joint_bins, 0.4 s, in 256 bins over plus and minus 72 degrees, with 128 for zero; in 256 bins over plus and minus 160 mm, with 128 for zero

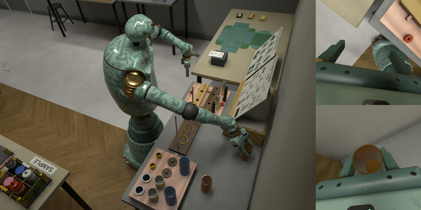R joints 79 21 -125 46 -156 54 -81, 685 -371 79, 59 -48 -64, -64 -77 0, 58. L joints 30 71 -49 117 90 -93 69, 356 364 115, 0 0 -100, 0 -100 0, 110. Torso joints 332. Base. Camera 321 -1088 1234, -12 69 -72, 99 5 -11

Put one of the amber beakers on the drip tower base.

131 130 127 133 127 130 128 120 128 128 128 128 128 128 128 255 128 128 128 128
